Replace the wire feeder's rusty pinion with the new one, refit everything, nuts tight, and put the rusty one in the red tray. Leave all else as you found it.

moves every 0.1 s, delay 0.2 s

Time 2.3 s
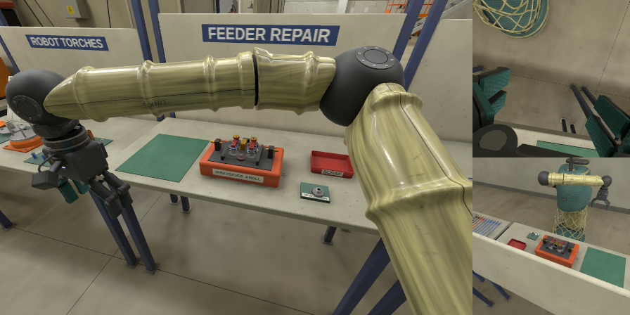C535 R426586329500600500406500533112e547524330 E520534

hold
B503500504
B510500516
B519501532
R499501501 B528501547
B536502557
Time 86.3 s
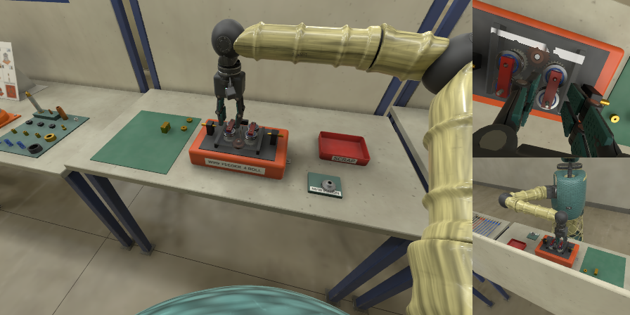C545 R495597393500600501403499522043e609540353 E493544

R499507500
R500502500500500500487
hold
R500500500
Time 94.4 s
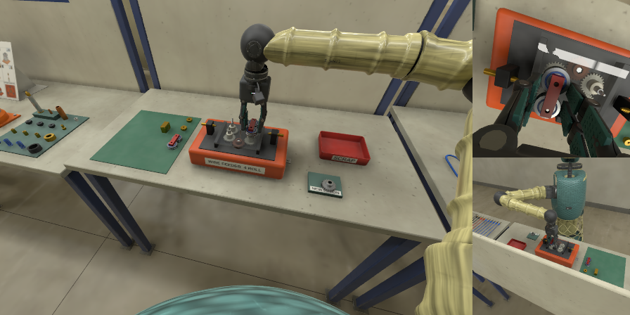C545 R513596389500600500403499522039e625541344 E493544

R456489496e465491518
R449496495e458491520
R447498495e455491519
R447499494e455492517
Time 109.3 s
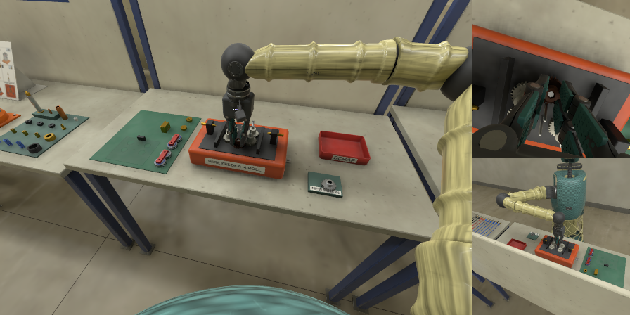C545 R502606381500600500403500522019e618542349 E493544

R503468499
R509469499
R524476499e519497487
R539483498
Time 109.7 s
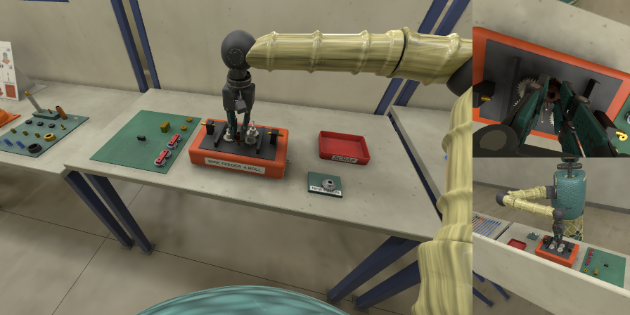C545 R502598381500600500403500522019e618538348 E493544

R549492497
R552496497499501500500
R552499497
R552502497
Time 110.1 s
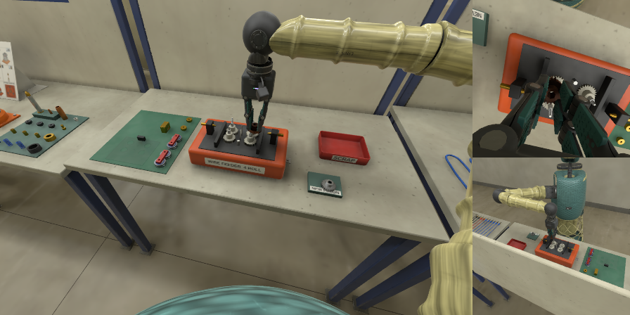C545 R520590380500600501403499522019e635539336 E493544

R550511497e536519471
R547520497e534523472
R541531497e529525475
R534538498500501499500e524523478
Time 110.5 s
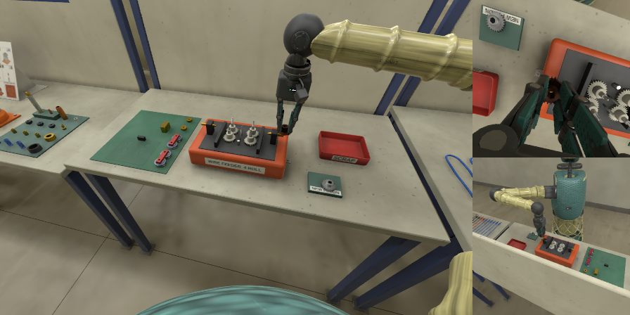C545 R540592379499600500403499523019e648544326 E493544

R528541498
R524539498
R516533499
R507527499
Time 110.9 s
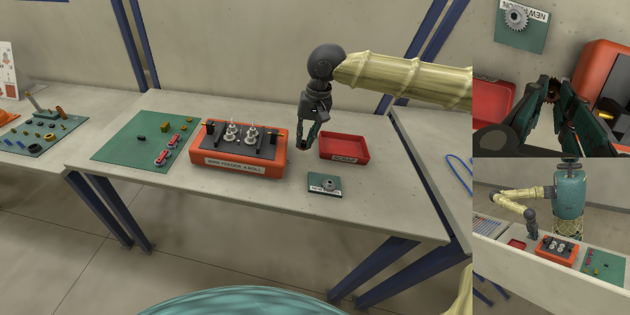C545 R555607378500600500403500524019e658554316 E493544

R501521499
R500518499
R500514500
R499510500
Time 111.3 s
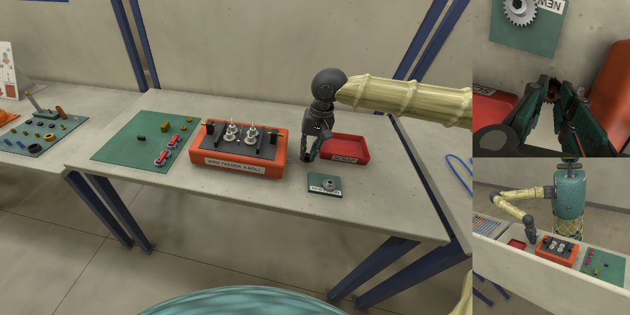C545 R560620378500600500403500524019e661559314 E493544

R499506500
hold
hold
R500499500
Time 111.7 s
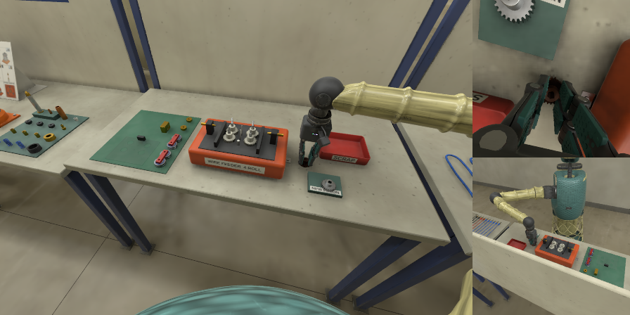C545 R560625378500600500403500524019e661560314 E493544

hold
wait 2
R499500500500500500511
hold
hold
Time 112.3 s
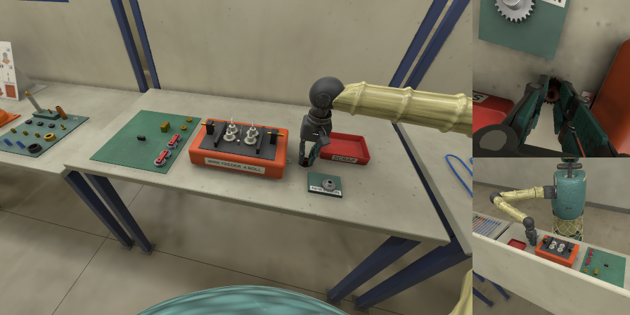C545 R560625378500600500403500524019e661560314 E493544

hold
R499495499
R499485499
R501475497
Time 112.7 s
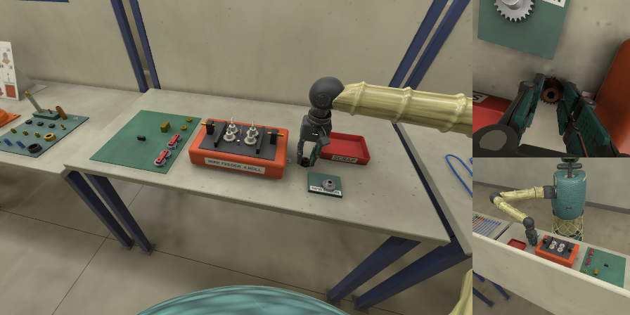C545 R560625378500600500403500524030e661560314 E493544

R503472492
R507475483500500500514
R511481470
R516487460
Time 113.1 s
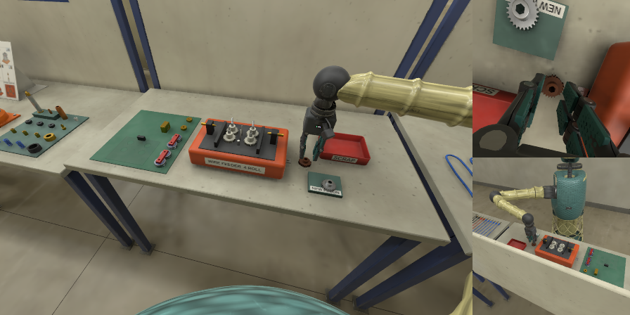C545 R561616377500600500403500524030e662558312 E493544

R517490457500499500500
R516494459
R513501466499499500500
R509507476
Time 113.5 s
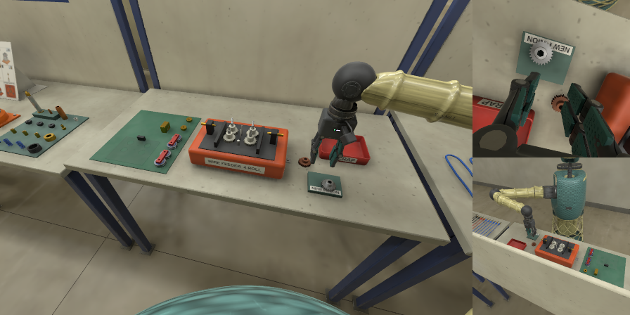C545 R567610362500600501403500523044e670559299 E493544

R505510488
R501509496
hold
hold
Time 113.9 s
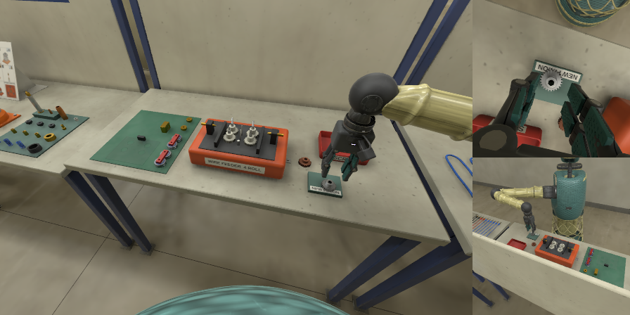C545 R571612351500600501403500523044e675563290 E493544

hold
R499505499500499500490
R499511499
R499516499
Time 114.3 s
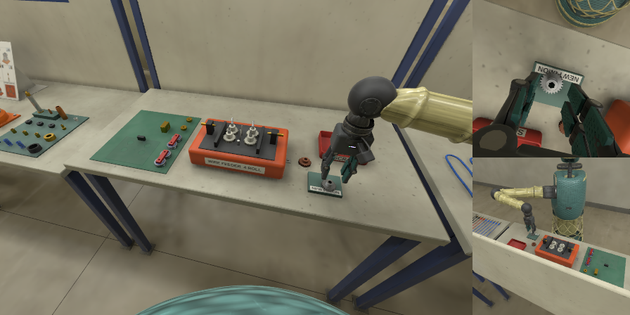C545 R571613351500600500403500523044e675563290 E493544

R499517499
R500514499
R500509500
R499505499
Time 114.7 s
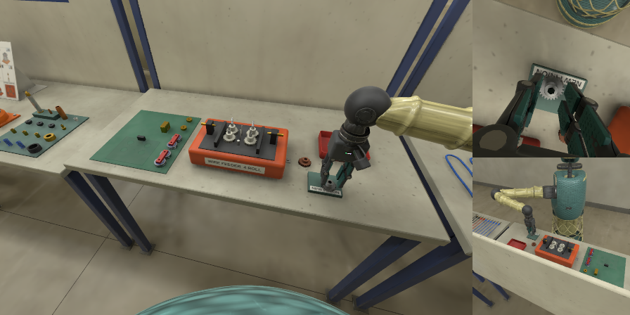C545 R571619350500600500402500522034e675565290 E493544

R499502499
hold
R500500500500500500476
hold
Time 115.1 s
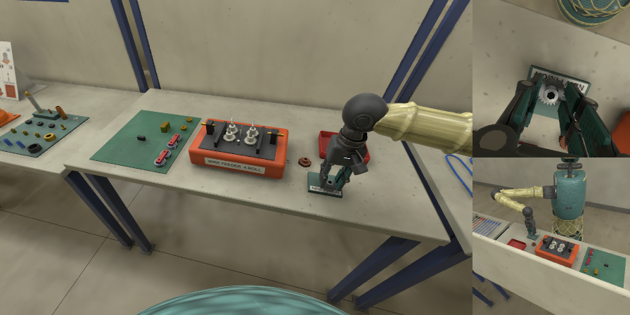C545 R571622350500600500402500522034e675566289 E493544

hold
hold
R499498500
R499490500e499502502
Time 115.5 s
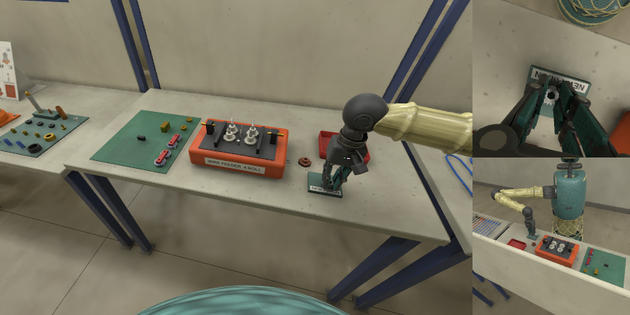C545 R571622350500600500402500522019e675566289 E493544

R499480500e498497502
R495473502e495490507
R488468505e492488515
R475469511e484480529
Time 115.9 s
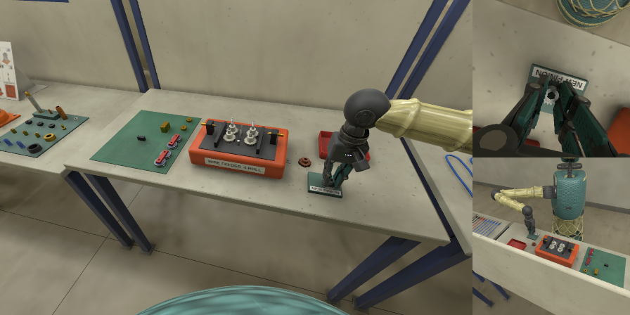C545 R571618350500600500402500522019e675565290 E493544

R465471515e477475539
R460472517
R460473518
R460473518
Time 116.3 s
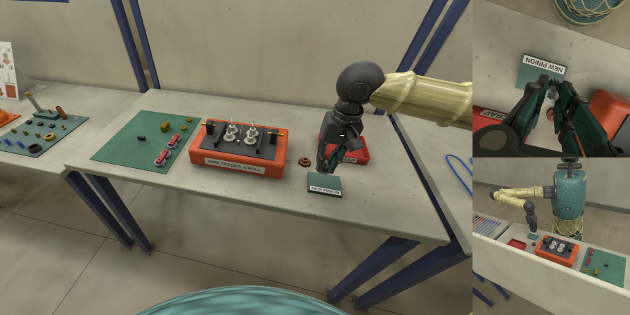C545 R562605354500600500402500522019e669557301 E493544

R458475518
R456480519
R455486520e463481536
R454492520e462487536
